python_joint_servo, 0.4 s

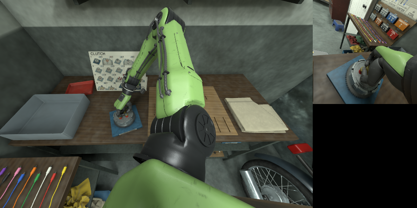R joints -50 119 105 30 65, 391 -308 94, -4 8 -100, 35 93 6, 5, tips 18 33 107, 18 62 108, 6 44 74, -10 40 66. Torso joints 737. Base. Head -66 52. Camera 80 -69 635, 25 -56 -79, -91 -41 0
arm.servo_j([-0.879, 2.072, 1.841, 0.529, 1.133])
arm.gripper.move(0.005)
arm.move_thumb(0.018, 0.033, 0.107)
arm.move_index(0.018, 0.062, 0.108)
arm.move_middle(0.006, 0.044, 0.074)
arm.move_ring(-0.010, 0.040, 0.066)
torso.move(0.737)
base.move(0.000, 0.000, 0.000)
head.move(-1.153, 0.909)

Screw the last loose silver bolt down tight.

arm.servo_j([-0.918, 2.194, 1.811, 0.618, 0.942])
arm.move_index(0.018, 0.062, 0.107)
torso.move(0.734)
